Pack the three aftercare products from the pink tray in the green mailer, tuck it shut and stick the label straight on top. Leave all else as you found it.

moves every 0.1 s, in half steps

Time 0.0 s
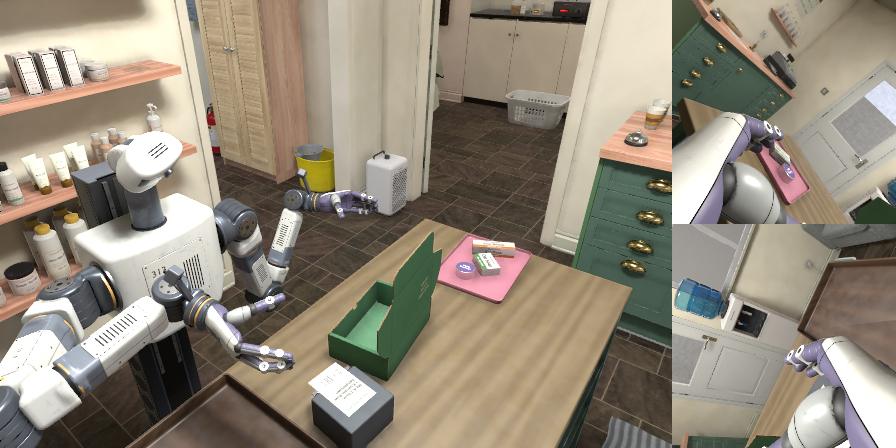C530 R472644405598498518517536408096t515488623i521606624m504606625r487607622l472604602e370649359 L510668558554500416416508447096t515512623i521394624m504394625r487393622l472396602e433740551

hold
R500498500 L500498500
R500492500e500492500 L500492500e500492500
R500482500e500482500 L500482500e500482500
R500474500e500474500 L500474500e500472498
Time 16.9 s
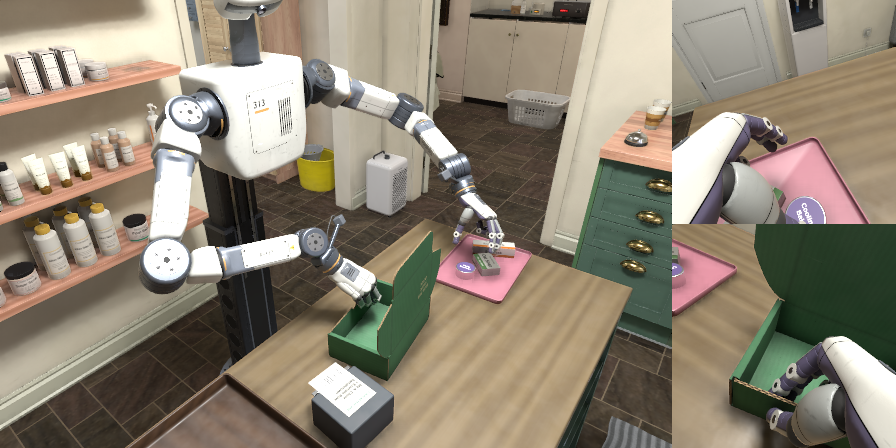C530 R513691484520593532585500447004t515535625i524552626m506556626r490540566l478539560e409635442 L587677519480590461420508560088t515505624i524402625m506402626r490460566l478461560e551618629

Rt500505500m500495500
Rt500502499i500499499m500499499
Rt501508497i499494499m500497498r500500499l501500499
Rt502515494i498490497m500495496r500500497l501500497
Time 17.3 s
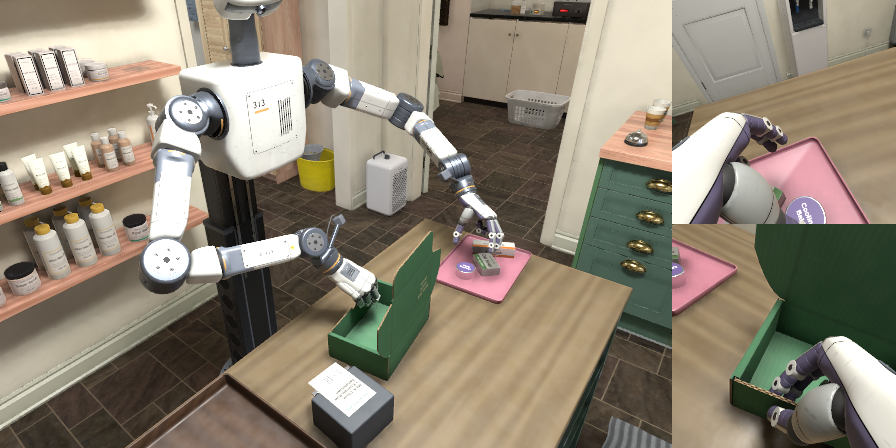C530 R513691484520593532585500447000t515538624i524552625m506553624r490540566l479539559e409635442 L587677519480590461420508560088t515505624i524402625m506402626r490460566l478461560e551618629

R516500500500496500500t502520492i497488496m499492496
R544500500500486500500t502516494i497491496m499495497r500500497
R565500500500476500500t501513495i497492497m499497498r500500497l501500497
R575500500500474500500r500500497
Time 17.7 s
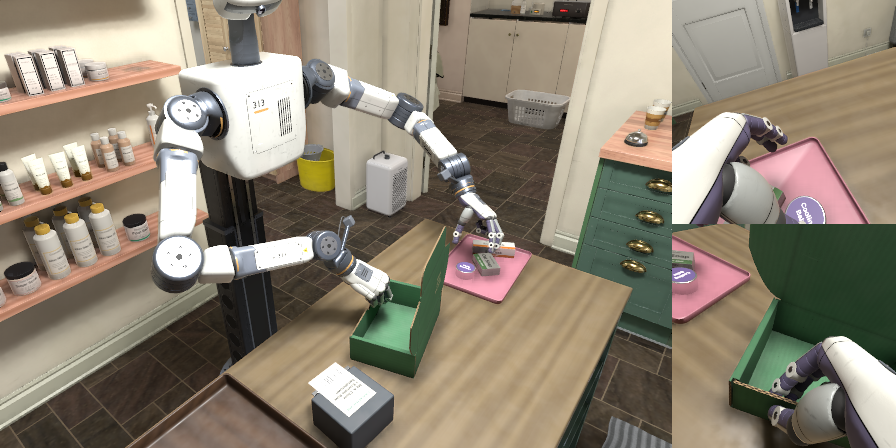C530 R522691484516593534590500457000t515538624i524551625m506553624r490540562l479539556e416634441 L587677519481590461420508560088t515505624i524402625m506402626r490460566l478461560e551618629

R574500498500474500500r500500497
R576500497500474500500t502513496m500496499r500500497l500500498e580466496
R560500497500478500500
R531500497r500501497l500500498
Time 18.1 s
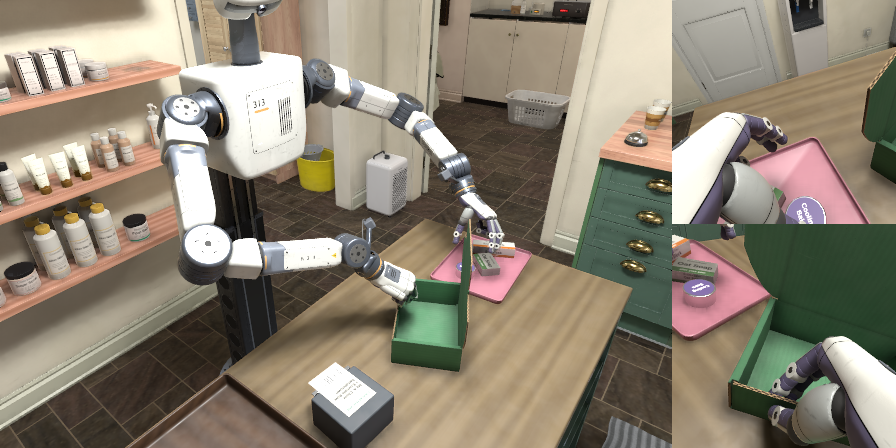C530 R535691484510593536596500472000t515538624i524551625m506553624r491540559l479539553e431628441 L587677519480590461420508560088t515505624i524402625m506402626r490460566l478461560e551618629

hold
Rl500501498
Rr499501499
hold
Rr499501499l500501499
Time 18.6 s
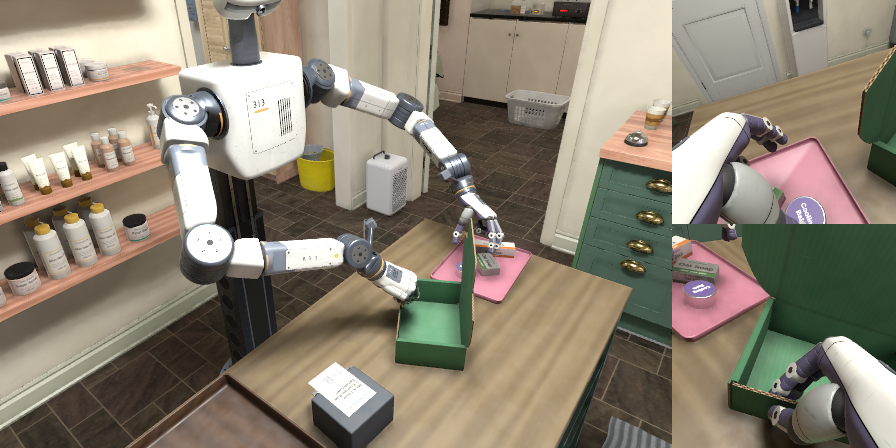C530 R535691483510593536596500472000t515538624i524551625m506553625r490541557l479540551e432627441 L587677519480590461420508560088t515505624i524402625m506402626r490460566l478461560e551618629

Rt501506498i499496499m500498499 L498516501t500495500i500506500m500504500
Rt500501500i500501500m500500501r501500500l500499500 L495542504501500502500
Rt500498500i500502500m500502500l500499501 L494562505i500505500m500505500e495520491
Rt500496500i500504500m500504500 L495568507t500496500i500505500m500505500e494522490
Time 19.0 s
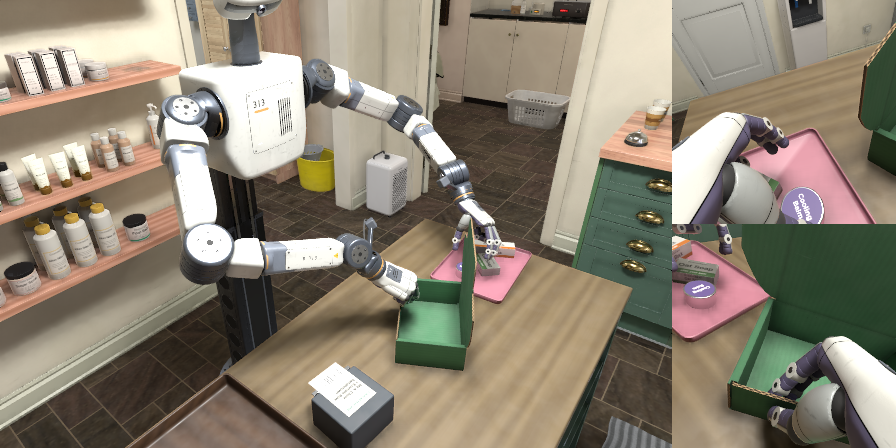C530 R535691483510593536596500472001t514537625i524552626m506554625r491541557l478540551e432627441 L586684520480590462420507560079t515500625i524408625m506406626r490460566l478461560e551620628

Rt500490499i501513500m500511499r500499502l501500502 L495564507502500499500t500496500i500506500m500505500e491524489
Rt500477500i500527500m500522500r499499504l501499503 L497554505t500496500m500505500e491522489
R500484500t500482500i500521499 L498546501t500496500i500505500m500505500
R500456500i499514499r500500506l500499505 L500540500t500496500i500506500m500505500
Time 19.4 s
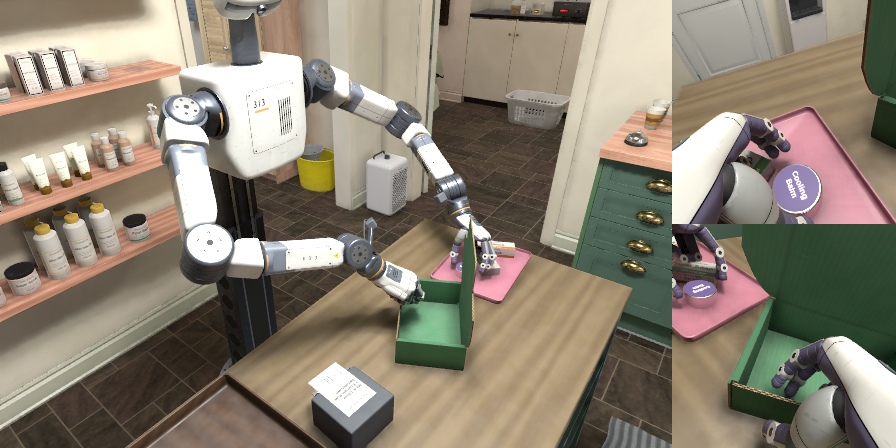C530 R535690484510593536596500472039t514519624i524574626m506573625r490540560l479539554e432627440 L586695521480591462420507560068t515496625i524414625m506412626r490460566l478461560e549625626

R503430495 L500530500t500496500m500505500
R506414485502502499500r500500504 Lt500496500i500505500m500505500
R510404468506506498500l500500502 Lt500496500i500505500m500505500
R516398448509510495500r500500502e490446469 Lt499495500i500505500m500505500
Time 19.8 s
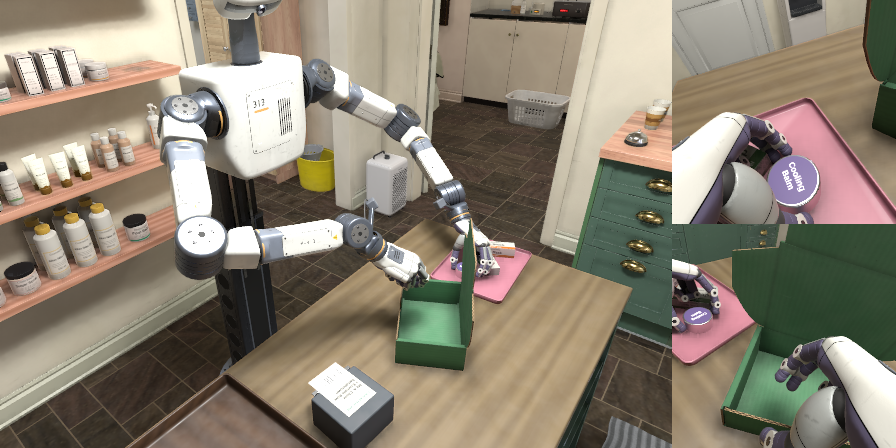C530 R536673480512592537595500470047t514516624i524578625m506577625r490540565l478539558e431620436 L586699521480591462420507560059t516492624i524420625m506417626r490460566l478461560e549626625

R520396436510512494500r500500501 Lt499495500i500505500m500505500
R522396432512512495500 Lt499495500i500505500m500506500
R522394430512512495500 Lt499495500i500505500m500506500
R522394432510510494500 Lt499495500i500501500m500506500
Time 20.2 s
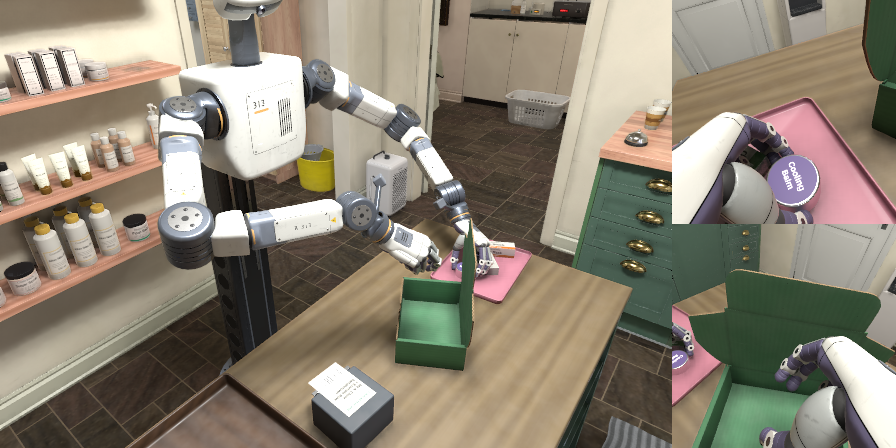C530 R540652467519588543592499462047t514516624i524578625m506577625r490540566l478539559e429610431 L586699521480591463420507560052t516491624i524425625m506424626r490460566l478461560e549626625

R522396430510512494500 Lt499499500i500499500m500506500
R522400427513512494500e498456488 Lm500506500
R528422414513514494500e502468493 L501488502m500506500
R532460401514516491500e504490499 L501462502t499495500i500502500m500502499
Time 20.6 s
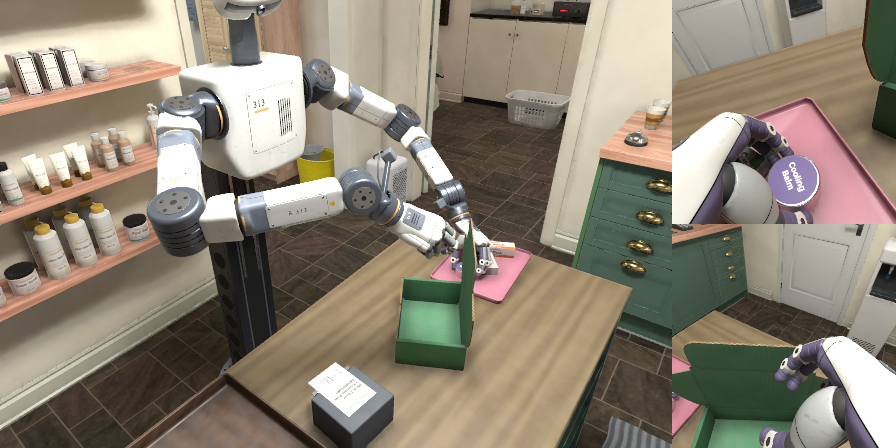C530 R545632452527583548589498454047t514516624i524578625m506577625r490540566l478539559e428602429 L586698521480591463420507560050t516491624i524424625m506429626r490460566l478461560e549626625

R532508395515516493500e512512505 L495434497500498500500t500489499i500504499m500503498r500499498l501500498
R531550396515516493500e517528512 L481420490500494500500t501483499i499507499m500505497r500500497
R529578403512514493500 L452430480500490500500t501486499l501500497
R527590410510514494500 L420448470500484500500t501486499i499509499m500507499r500500497
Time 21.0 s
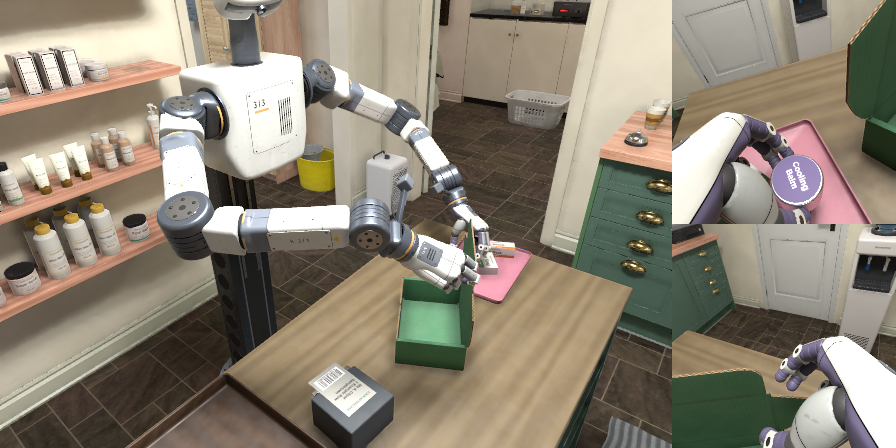C530 R552639432536577553583499445047t514516624i524578625m506577625r490540566l478539559e432606431 L581684519482591462418507557046t515488624i524425625m506429625r490460564l479461558e548623629

R528592412510514494500 L400462458500480500500r500500497l501500497
R528592412510512494500 L395466449500476500500r500500497e475558466
R520574431506510495500 L405472436500474500500r500500497l500500498e477566438
R512542464503506497500 L417478419500472500500r500500497l500500498e474574407
